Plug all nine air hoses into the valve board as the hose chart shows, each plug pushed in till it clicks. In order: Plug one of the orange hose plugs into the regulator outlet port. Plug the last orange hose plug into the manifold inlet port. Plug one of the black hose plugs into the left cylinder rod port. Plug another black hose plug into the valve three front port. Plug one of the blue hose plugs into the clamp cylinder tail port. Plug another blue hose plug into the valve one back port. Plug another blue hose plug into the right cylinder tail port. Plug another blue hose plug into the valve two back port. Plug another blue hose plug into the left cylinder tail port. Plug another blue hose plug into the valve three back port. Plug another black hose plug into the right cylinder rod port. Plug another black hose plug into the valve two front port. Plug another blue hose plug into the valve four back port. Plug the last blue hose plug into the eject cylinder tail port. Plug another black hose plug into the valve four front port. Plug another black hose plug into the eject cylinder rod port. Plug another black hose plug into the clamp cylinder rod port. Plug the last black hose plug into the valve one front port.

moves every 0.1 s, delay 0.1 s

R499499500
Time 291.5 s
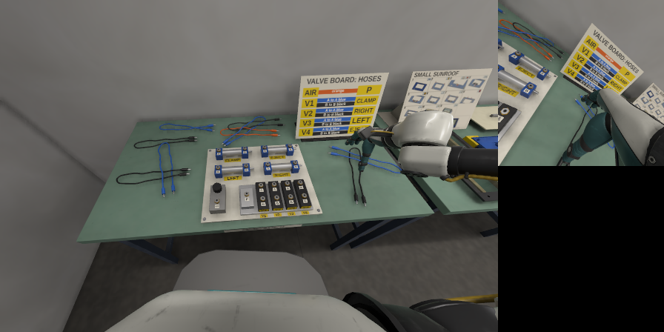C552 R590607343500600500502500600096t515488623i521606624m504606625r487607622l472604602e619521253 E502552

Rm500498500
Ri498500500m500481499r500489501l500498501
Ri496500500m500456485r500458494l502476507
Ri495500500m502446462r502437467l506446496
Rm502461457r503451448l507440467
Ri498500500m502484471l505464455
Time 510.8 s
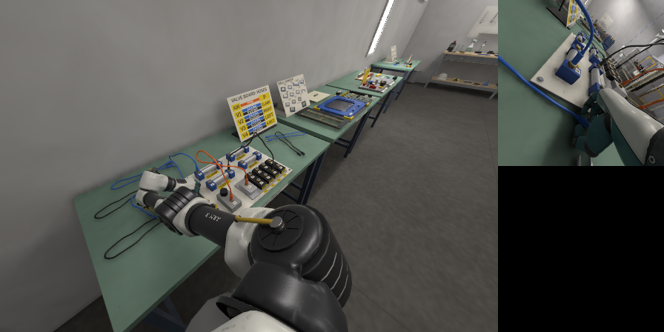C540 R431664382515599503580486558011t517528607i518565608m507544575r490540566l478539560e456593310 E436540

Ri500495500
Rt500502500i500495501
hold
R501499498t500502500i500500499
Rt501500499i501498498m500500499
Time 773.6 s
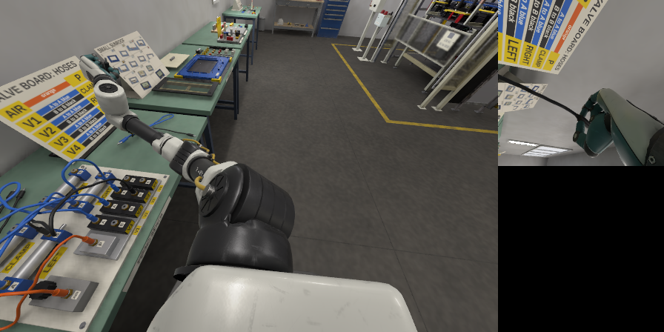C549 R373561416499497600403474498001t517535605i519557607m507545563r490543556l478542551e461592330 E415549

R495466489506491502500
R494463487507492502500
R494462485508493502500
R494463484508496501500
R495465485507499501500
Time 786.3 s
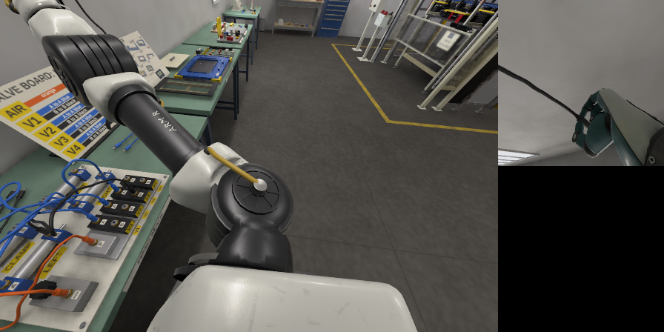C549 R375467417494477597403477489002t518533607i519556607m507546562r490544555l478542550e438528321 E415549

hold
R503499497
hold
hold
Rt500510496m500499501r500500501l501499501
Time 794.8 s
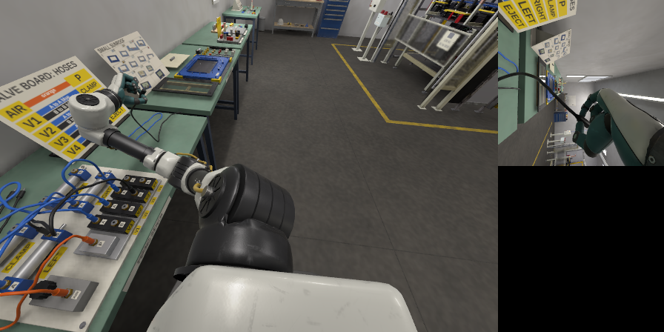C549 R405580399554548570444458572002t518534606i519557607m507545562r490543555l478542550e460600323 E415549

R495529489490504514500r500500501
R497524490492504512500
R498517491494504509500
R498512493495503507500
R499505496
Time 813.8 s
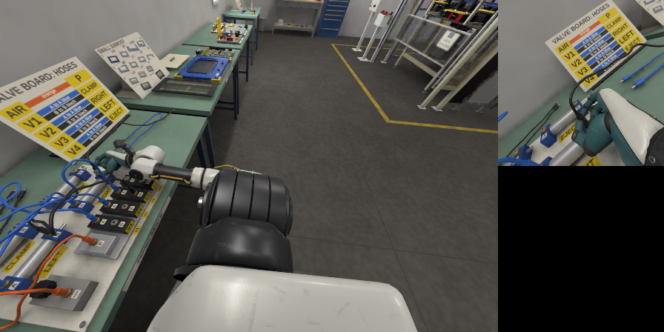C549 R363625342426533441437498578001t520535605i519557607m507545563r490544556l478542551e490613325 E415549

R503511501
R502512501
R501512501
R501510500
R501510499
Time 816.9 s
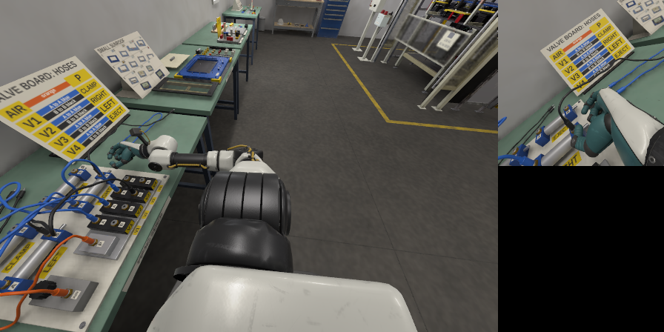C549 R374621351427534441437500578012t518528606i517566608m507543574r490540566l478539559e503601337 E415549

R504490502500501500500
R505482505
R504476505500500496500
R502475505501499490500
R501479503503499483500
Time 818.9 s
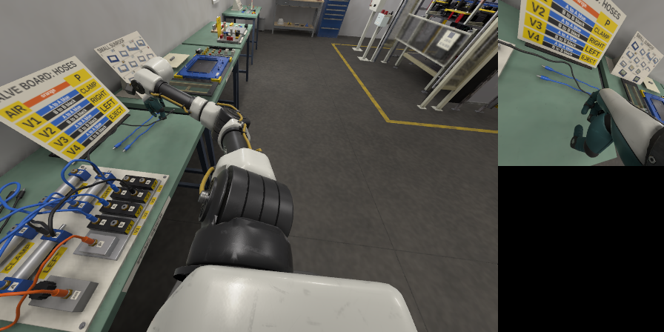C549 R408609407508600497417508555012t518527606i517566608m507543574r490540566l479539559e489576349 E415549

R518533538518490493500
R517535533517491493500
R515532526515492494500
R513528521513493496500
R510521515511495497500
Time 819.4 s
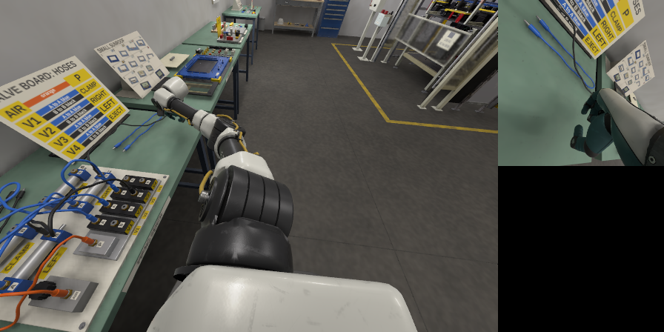C549 R417626426517595527409505541012t518527606i517566608m507543574r490540566l479539559e486582346 E415549

R508515510508497497500
R505508504505498498500
hold
hold
hold
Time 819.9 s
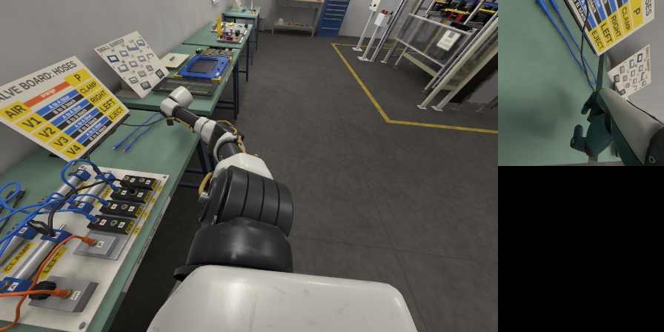C549 R419632431519591537407504537012t518527606i517566608m507543574r490540566l479539559e485585344 E415549

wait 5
B502497500
B507489500
B515477500
B523466501
B529458501
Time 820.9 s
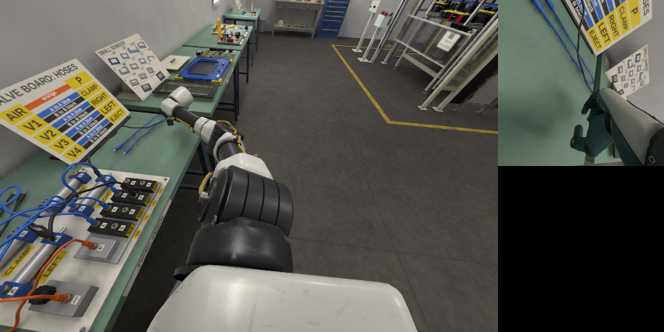C548 R419631432518591538407503537012t518527606i517566608m507543574r490540566l479539559e483586346 E415549

R497502501 B531454501
B531454501
B528459501
B522468501
B514478500
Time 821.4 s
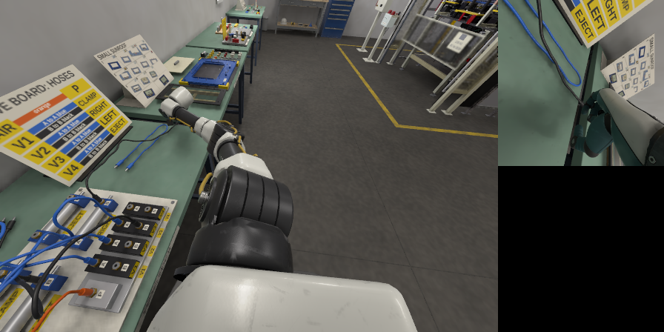C549 R419633430519591537407504537012t518527606i517566608m507543574r490540566l479539559e486585342 E415549

B506491500
hold
hold
hold
R501501500
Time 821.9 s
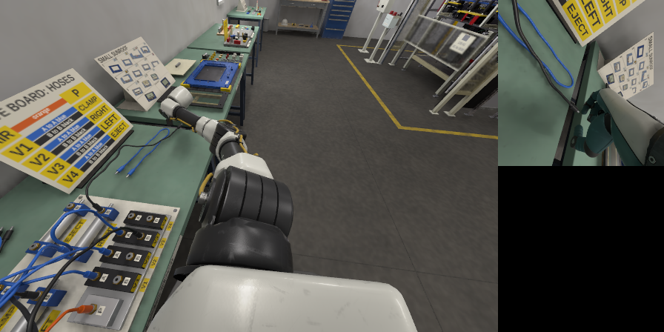C549 R419631431519591538407504537012t518527606i517566608m507543574r490540566l479539559e486585345 E415549

R500501501
hold
hold
hold
hold
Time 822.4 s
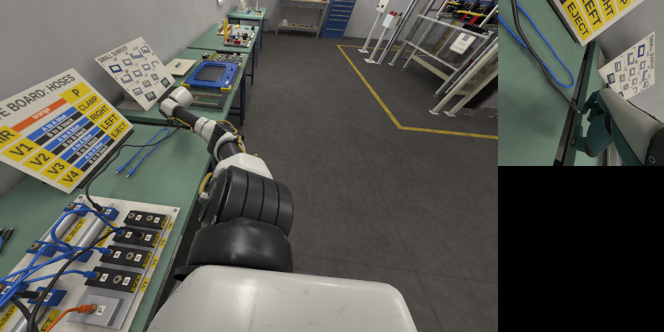C549 R419632431519591537407504537012t518527606i517566608m507543574r490540566l479539559e485585344 E415549

hold
R500494498500500501500
R498489498500500502500
R499487498501500503500
R500489498501500503500
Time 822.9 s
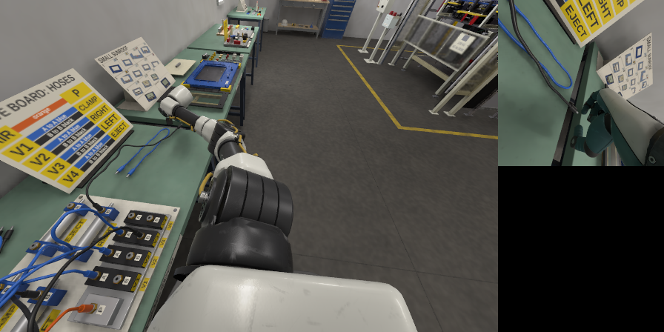C549 R418630431518591537407503537012t518527606i517566608m507543574r490540566l479539559e486585345 E415549

R500492498
hold
hold
hold
B500499500
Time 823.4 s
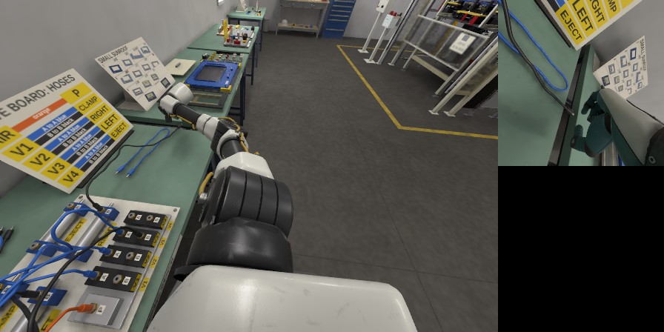C549 R418628431515591538407500537012t518527606i517566608m507543574r490540566l479539559e487584345 E415549

B500493500
B500484500
B499476500
B499473500
B499477500
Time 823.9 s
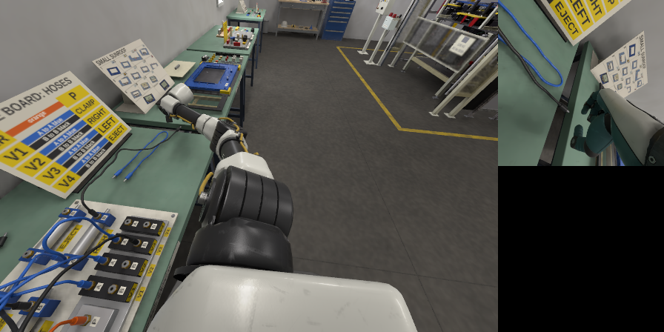C549 R418628432515591538407500537012t518527606i517566608m507543574r490540566l479539559e487584345 E415549

B499487500
hold
hold
hold
hold
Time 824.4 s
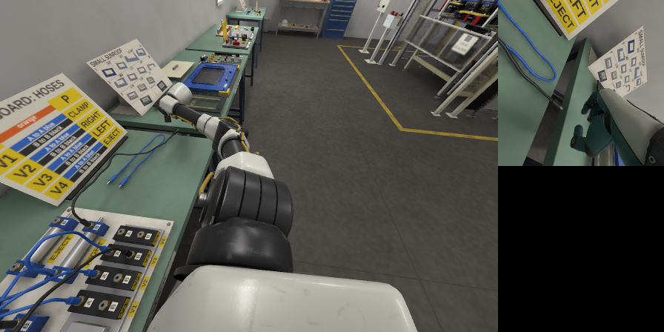C549 R417627431515591539407500537012t518527606i517566608m507543574r490540566l479539559e488583346 E415549

hold
hold
hold
hold
hold
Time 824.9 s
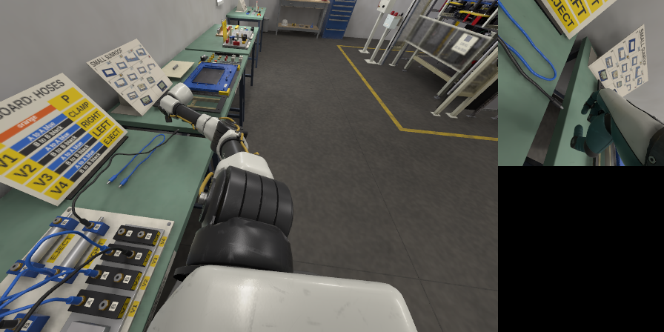C549 R418628431515591538407500537012t518527606i517566608m507543574r490540566l479539559e487584345 E415549

hold
R493509490497496501500
R484520482494491502500
R480524479492489503500
R482522481493491503500
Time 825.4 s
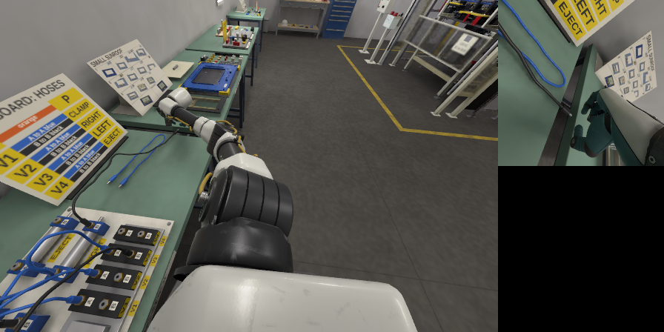C549 R413634427511594534404500529012t518527606i517566608m507543574r490540566l479539559e485585344 E415549

R489518486495494501500
R497511494
R501505498
R502503498
hold
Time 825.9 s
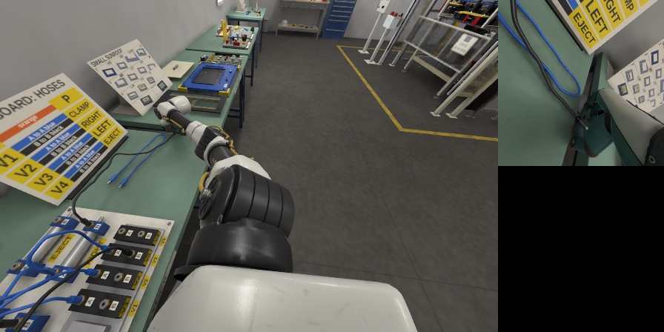C549 R409642423507596528402501522012t518527606i517566608m507543574r490540566l479539559e477587341 E415549

R502498498
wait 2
R502500499t500505500i501495500
R501503500
Ri501495500
Rt500502500i500495500
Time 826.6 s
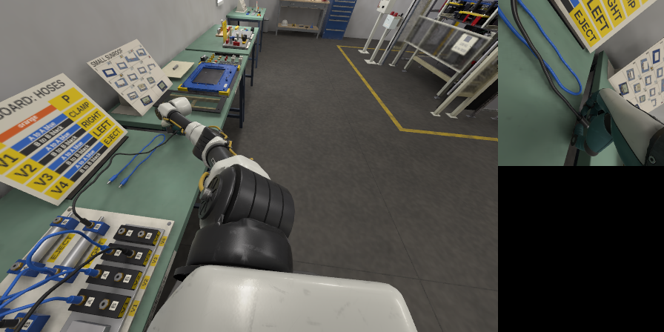C549 R409644423507596528403501522007t518531607i518562608m507543574r490540566l479539559e474587340 E415549

Ri500495500
Rt500502500i500495500
Rt500502498i501496498
Rt501511494i502489493m500500498r500501498l500500498
Rt502519488i504483487m500500497r500500497
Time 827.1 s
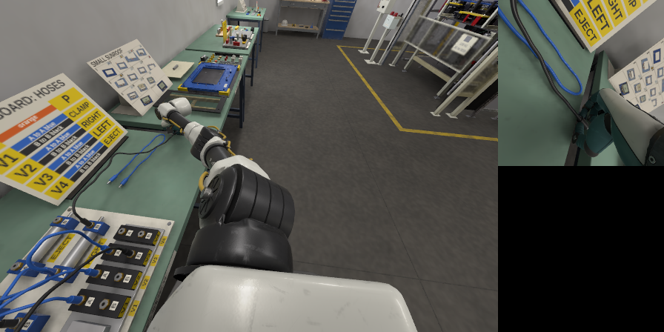C549 R409644423507596529403501522003t517532607i518558608m507543574r490540566l479539559e474587340 E415549

Rt503520488i505481486m500500497r500500497l501500497
Rt502518491i504483489m500500497r500500497
Rt502513494i503486492m500500497r500500497l501501498
Rt501509497i502489495m500500497r500500497l500500498
R502497497t501509496m500500497r500500497l500500498
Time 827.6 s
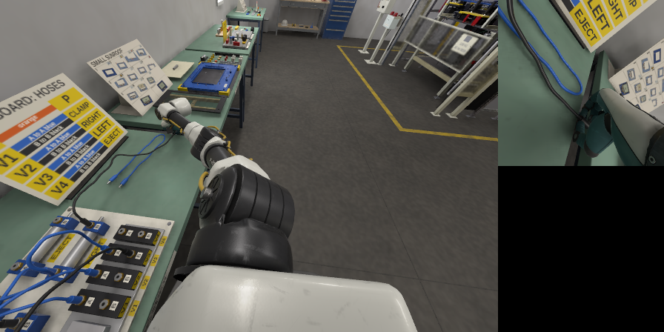C549 R409644423507596528403501522001t518535605i518557608m507543569r490540561l479540556e474587340 E415549

Ri502489494m500500497l500500498
Rm500500497r500501498l500501498
hold
Rm500501498r500501498l500501498
R502494499500500501500
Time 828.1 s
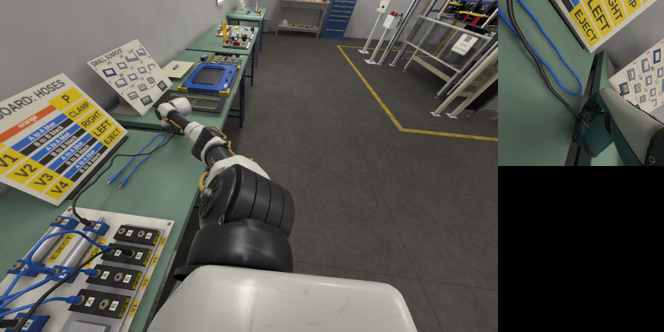C549 R409644423507596529403501522001t517534606i518557608m507543564r491541558l479541552e474587340 E415549

R502487502
R501477502m500501499r499502499
R501469498
R500464487498501498500
R497463470493503494500
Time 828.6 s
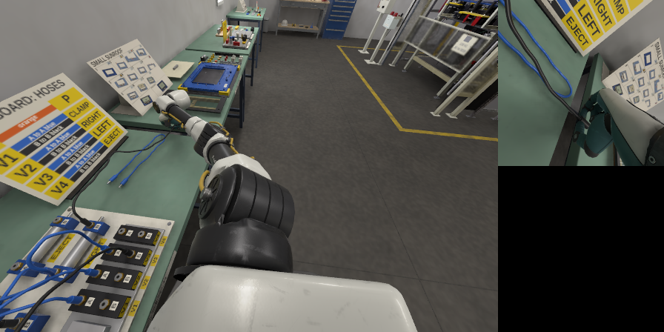C549 R409634424507596528403500522002t517534606i518557608m507545562r490542556l478541551e477585342 E415549

R495463460491508492500t502511495i503487492
R496460459495515492500t502514493i503485490
R499460461500522493500t502516491i504483488
R503463466504527496500t502518490i504482487
R505470470508529500500t502520488i504480485
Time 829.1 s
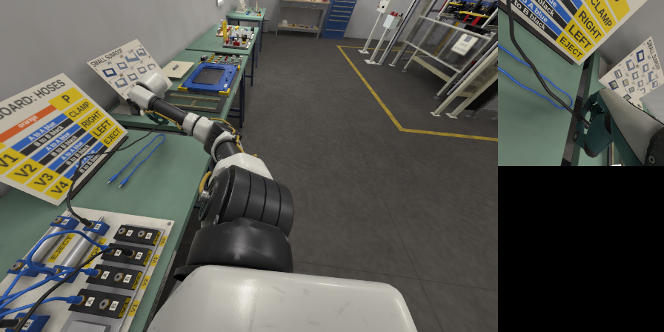C549 R407615404524595518412513546002t518534606i519557608m507545562r490543556l478541551e483585344 E415549

R506477472510529504500t503521487i505479484
R507482473511528507500
R508485475512527510500t503521488l500501500
R508488475512525512500
R509490475512524515500
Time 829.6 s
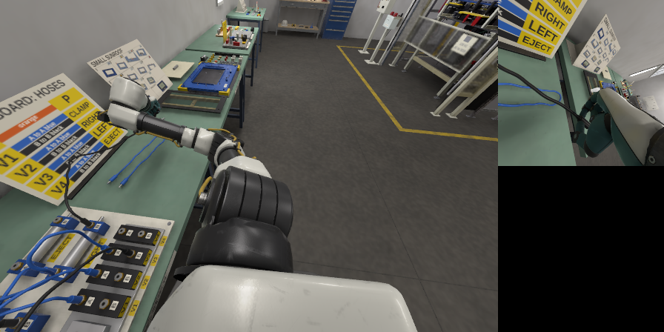C549 R411604391522594524446491584001t517535606i518557608m507545562r490543556l478542551e485591341 E415549

R510491475512522517500
R510492474512521519500
R511494475511519521500
R511497474510518523500
R512498475509516525500
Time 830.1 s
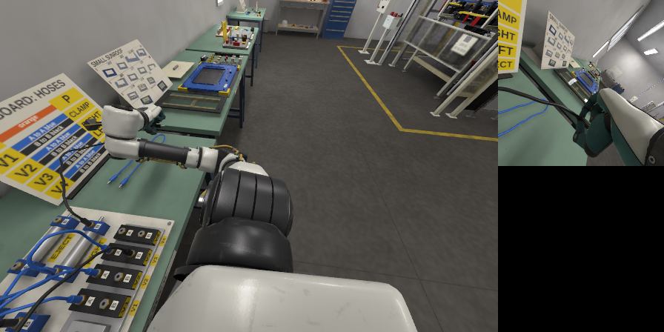C549 R415601379501592539489461591001t517535606i518557608m507545562r490543556l478542551e489601335 E415549

R512499475508515526500
R512500475506513527500
R512500474505512528500
R512500474504511528500
R512501475502510529500
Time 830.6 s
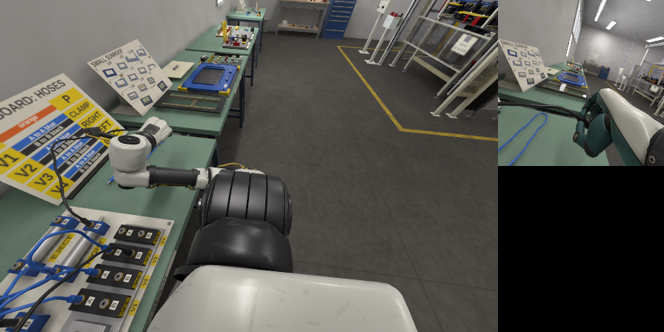C549 R420600366469579553534456584001t517535606i518557608m507545562r490543556l478542551e496612326 E415549

R512501476501508529500
R512501478500507527500
R511501480498505524500t503519490i505480485
R508500482498504521500t503514493i504484489m500500499r500501499l500500499
R506500485498503517500t502510496i503488492m500501499
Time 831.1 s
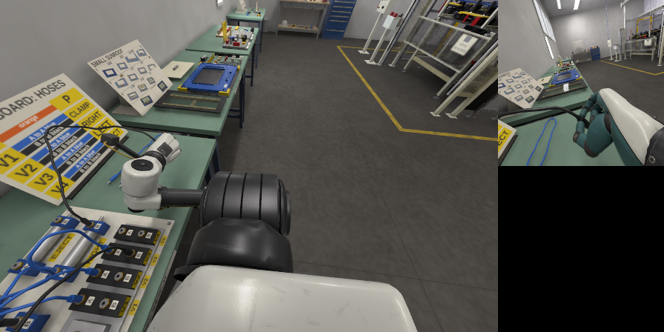C549 R426601355442556559560481577001t517535606i518557608m507545562r490543556l478542551e504620316 E415549

R504500489498502512500t502508497i503489493
R503499493499501508500
Rm500499501
hold
Rt503509496i494491493r500500501l501500501
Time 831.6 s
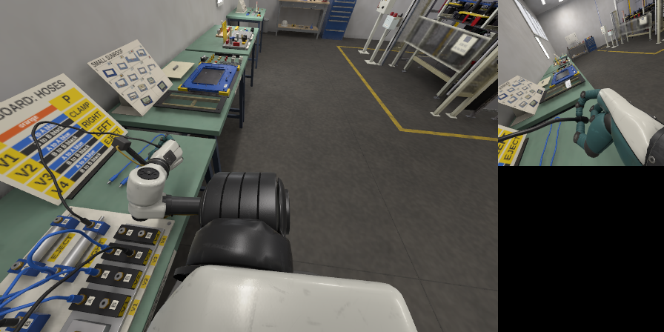C549 R427601352435548560565493576001t516534606i527555607m507545562r490543555l478542550e507623310 E415549

hold
Rt504510496i494490493
hold
R498500499t505509495i495489492
hold
